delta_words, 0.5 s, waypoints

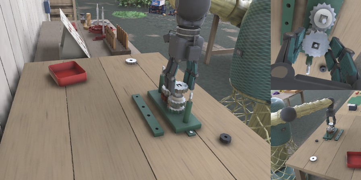R 148 300 566, 0 100 -1, 95 0 31, 55. Base. Camera 418, 2 50 86, 100 -4 0

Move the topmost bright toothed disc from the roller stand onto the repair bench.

R right 67 up 34 away 15 ccw 1 close 10 B501500500
